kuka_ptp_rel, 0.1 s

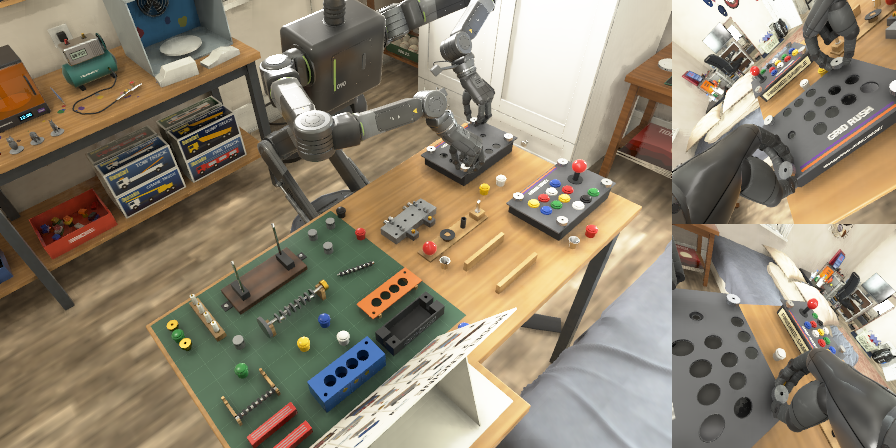R joints 98 23 -91 97 64 -62 47, 541 23 863, -1 0 -100, 83 55 -1, 17, tips 15 31 124, 24 63 125, 6 62 125, -10 41 57, -22 41 51. L joints 128 62 -125 139 54 -67 84, 415 216 863, 0 1 -100, -100 3 0, 16, tips 16 -31 124, 24 -62 125, 6 -62 126, -10 -41 57, -22 -41 52. Torso joints 193. Base. Camera 1192 -866 1735, -59 40 -70, 63 77 -10

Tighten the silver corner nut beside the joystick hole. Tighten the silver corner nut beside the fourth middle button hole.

R: PTP_REL {A1 -0.08, A2 -1.93, A3 0.04, A4 -0.21, A5 -2.25, A6 -5.44, A7 8.91}
R: GRIP(2.2)
L: PTP_REL {A1 0.44, A2 2.21, A3 -0.54, A4 -2.07, A5 5.37, A6 5.85, A7 -13.51}
L: GRIP(1.6)
L: SET_thumb({thumb_x -0.9, thumb_y 1.3, thumb_z -0.3})
L: SET_little({little_x -0.3, little_y -0.9, little_z -0.8})
